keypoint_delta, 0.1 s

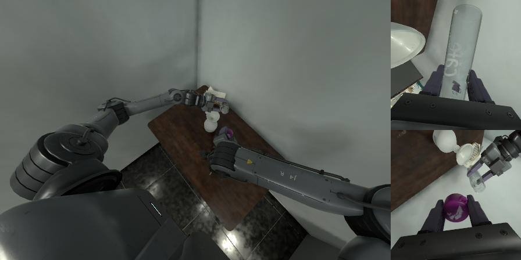R 147 567 200, 30 62 72, -55 -51 67, 47. L 164 654 406, 96 29 -3, 24 -72 65, 48. Base. Camera 1698, 0 93 36, 100 0 0

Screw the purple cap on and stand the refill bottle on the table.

R499501504504489506514500494 L515492461498508478498493489
